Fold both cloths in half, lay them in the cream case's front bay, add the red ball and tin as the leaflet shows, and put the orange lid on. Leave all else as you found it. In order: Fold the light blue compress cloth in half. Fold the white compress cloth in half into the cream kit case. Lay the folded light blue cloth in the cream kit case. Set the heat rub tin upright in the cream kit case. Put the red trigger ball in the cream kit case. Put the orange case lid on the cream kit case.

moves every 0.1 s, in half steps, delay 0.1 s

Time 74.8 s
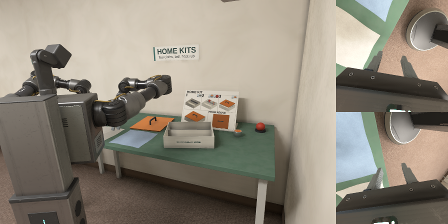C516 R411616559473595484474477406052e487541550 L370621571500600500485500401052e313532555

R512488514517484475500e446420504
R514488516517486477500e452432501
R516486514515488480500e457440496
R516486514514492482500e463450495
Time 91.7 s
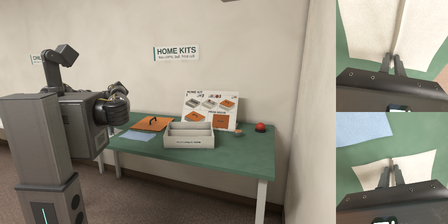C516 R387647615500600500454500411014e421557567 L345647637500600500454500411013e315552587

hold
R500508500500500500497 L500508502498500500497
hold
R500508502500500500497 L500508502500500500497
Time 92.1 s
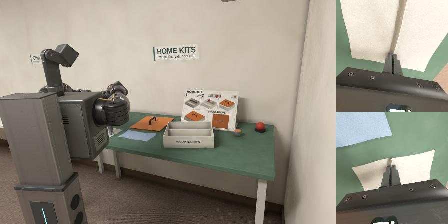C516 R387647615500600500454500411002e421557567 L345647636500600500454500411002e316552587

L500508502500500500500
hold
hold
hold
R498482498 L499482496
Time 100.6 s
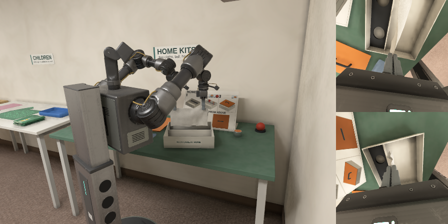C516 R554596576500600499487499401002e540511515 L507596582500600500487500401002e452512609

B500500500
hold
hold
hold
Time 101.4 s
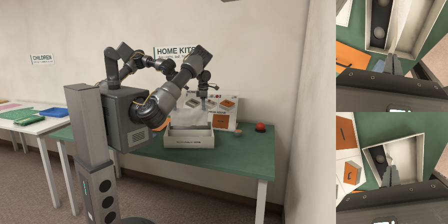C516 R554596576500600499487499401002e540511515 L507596582500600500487500401002e452512609

hold
hold
R498522502 L498522502
R499546506e523538509 L499546506
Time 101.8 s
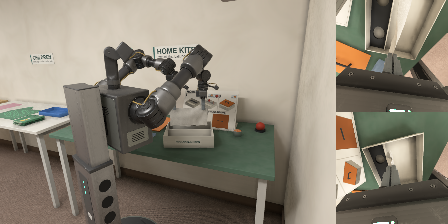C516 R554596576500600499487499401002e540512515 L507597582500600500487500401002e452513609

R499568510 L499568510
R502576512 L502576514
R500580512 L500580514
R499578510 L500578512
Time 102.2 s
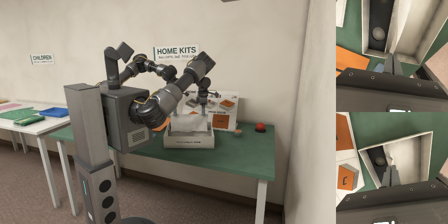C516 R554610578500600499487499401002e544522518 L507611584500600500487500401002e455521613

R499576504 L498576502
R499576492 L497576492
R496570470 L496570470
R495558450 L495558452
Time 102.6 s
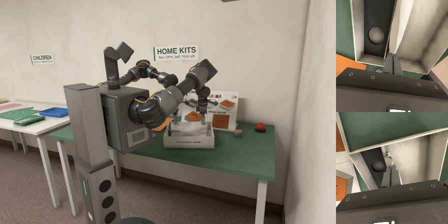C516 R553625577500600499487499401002e548530519 L507625583500600499487500401002e459531615

R491546437 L491548437
R490542431 L490542431
R490540431 L490540429
R490542431e541528450 L490540431
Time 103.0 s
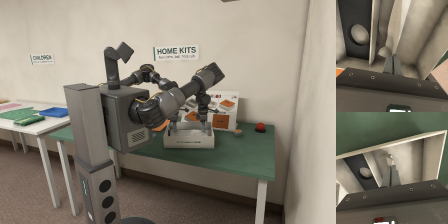C516 R552633565500600500487500401002e556533511 L505633571500600500487500401002e466537610

R490542431 L490542433e534524459
R490540433 L490542433e534526457
R491534441 L491536441e529526463
R493526452 L493526452
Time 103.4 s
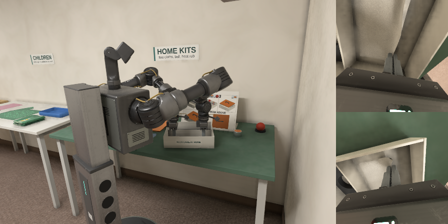C516 R550641552500600499487499401002e563538502 L504641559500600500487500401002e472542603

R496516472 L496514472
hold
hold
hold
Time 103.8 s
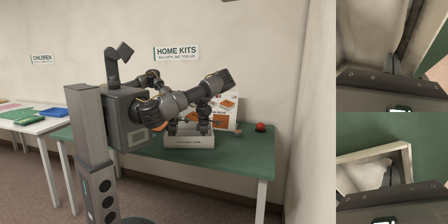C516 R550643549500600499487499401002e564539500 L503643555500600500487500401002e474544600

R500498500500500500518 L498500500500500500518
L500498500
R500496500
L500496500
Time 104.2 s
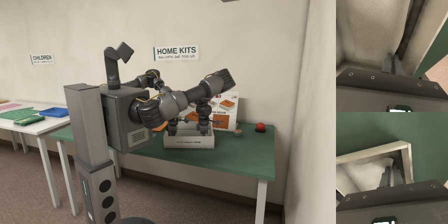C516 R550643549500600499487499401020e564539500 L503643555500600500487500401020e473544600

hold
R500498500
hold
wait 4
R498472500 L500472500
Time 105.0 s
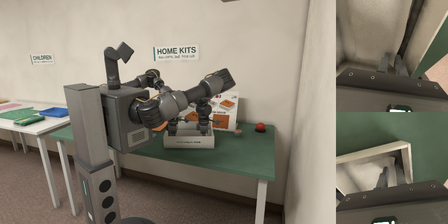C516 R550642549500600499487499401020e564539500 L503642555500600500487500401020e473544601

R498444500 L500442500
R498410502 L498410502
R495398505500502500500 L493400507500502500500
R483402523500506500500 L484402533500506500500
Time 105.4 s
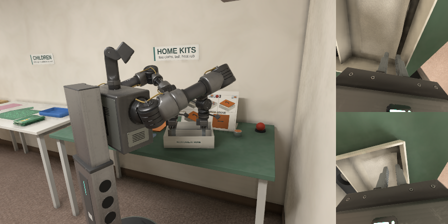C516 R550628549500600500487500401020e562530496 L503629556501600500487500401020e470534601

R470422543500512500500 L475422562500514500500
R455456565498518500500 L463454596500518500500
R447484578498524500500e456492575 L454484616500522502500
R441504583498524500500 L451504620500524502500e423492584
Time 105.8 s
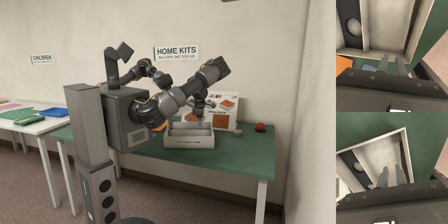C516 R542618559500600499476499403020e556525504 L497618570501600500476500403020e458526613

R439508583500524500500 L451508622500524502500e419496580
R439508581500524500500 L453506620500524500500e416498575
R437506582502524500500 L453508620500524500500
R437508584502524500500 L454508618500524500500
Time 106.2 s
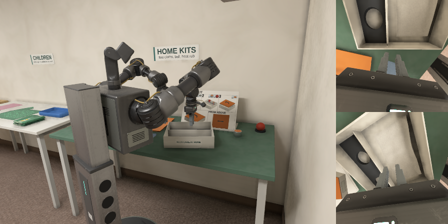C516 R531619575500600499461499408020e546527520 L488620593500600500461500408020e442526628

R437508584502524500500 L454508618500524500500
R437508584500524500500 L456506617500524500500
R437506584500524500500 L456506617502524500500
R435506584500524500500 L456508617502524500500e430504532
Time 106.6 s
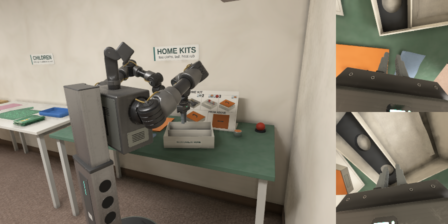C516 R519621591499600499447499415020e534532534 L480621615500600499447499415020e427528638

R437508580502524500500 L458508613502524500500
R447506568502520500500 L467506594500520500500
R461504552502514500500 L476502570500516500500
R478502529500508500500 L487500538
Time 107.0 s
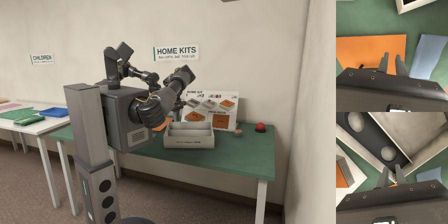C516 R509622604499600499436499423020e519537544 L473622634501600499436499423020e416529642

L494500515
hold
hold
hold
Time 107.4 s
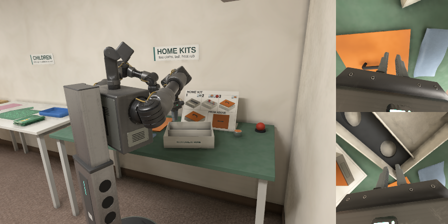C516 R508622605499600499435499424020e517537546 L472622636500600499435500424020e415529642

hold
B499500501
B492500511
B479499528
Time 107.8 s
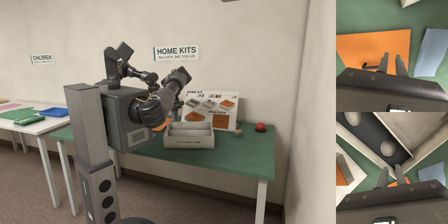C516 R507622606499600499436499424020e516537546 L471623636500600499436499423020e414529642

L494496499 B465499547
R488494498 B456498559
R485492494 L485494494 B454497562
B458498558
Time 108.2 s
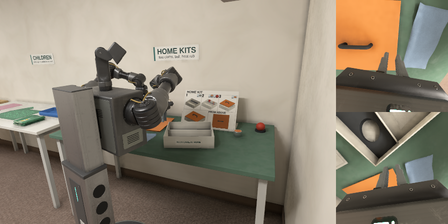C516 R477622605500600499448499415020e496538547 L438622629501600499448500415020e381529627

B467498543
L510504503500500502500 B482499522
L510502503
R508504503 L508502503
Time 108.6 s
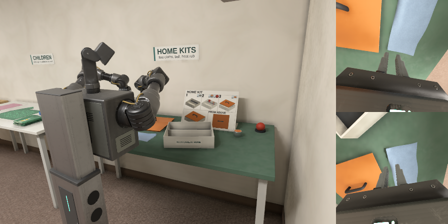C516 R462622602500600499455499411020e486537547 L421622623501600500455500411020e364529617

hold
hold
hold
hold
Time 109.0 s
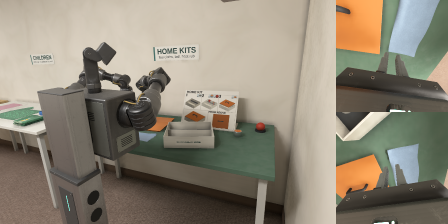C516 R464622602500600499455499411020e487538547 L422622624500600500455500411020e365529617

hold
hold
hold
hold
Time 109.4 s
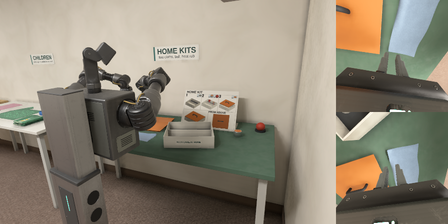C516 R464622603499600499455499411020e487538547 L422622624500600500455500411020e365529617

R500526498500500500516 L500526500500500500516
R502554500 L502554500
R504582499 L502582500500502500500
R506588499502502500500 L502586502
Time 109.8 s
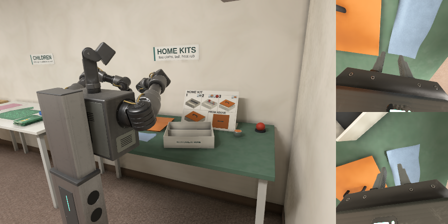C516 R464630602500600499455499411036e487543548 L422631624500600500455500411036e367534619

R502580498 L500578500500502500500
R502564498 L498564498
R502550498 L500550498
R500544498 L500544500
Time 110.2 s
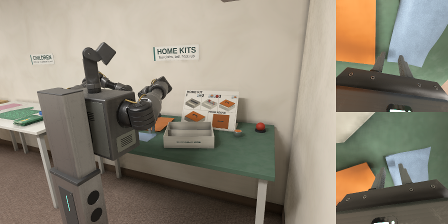C516 R465643602500600500454500411036e489552549 L422644624500600500454500411036e369543621

R498530498 L500528500
R500514500
L500504500
hold
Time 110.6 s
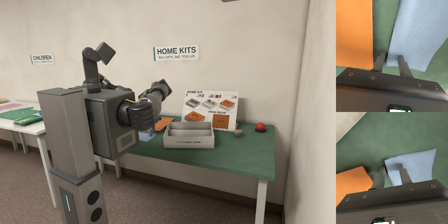C516 R464647602500600500454500411036e488555550 L422647624500600500454500411036e370546621

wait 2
R500504498500500500493 L500504498500500500493
R497504496 L497504496
R497504494500500500493 L497504492500500500493
R497504494502500500493 L497504494500500500493
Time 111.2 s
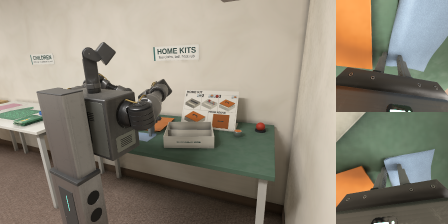C516 R464647601500600500454500411029e489555550 L422647623500600500454500411028e370546621

R497504492 L495504493
R497504494500500500493 L495504493500500500493
R497504492 L495504493
R497504494500500500494 L497504494500500500494
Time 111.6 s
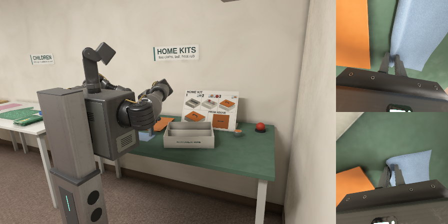C516 R463647600500600500454500411015e490554549 L421647622500600500454500411015e369545621

R497504492 L495504493
R499504492500500500497 L495504493500500500497
R497504490 L495504491
R497504490500500500497 L495504491500500500497
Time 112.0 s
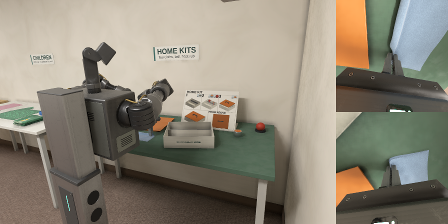C516 R463647599500600500454500411003e491554549 L421647621500600500454500411005e368545621

hold
R499504494
hold
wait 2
R496478488 L492478489e492480497
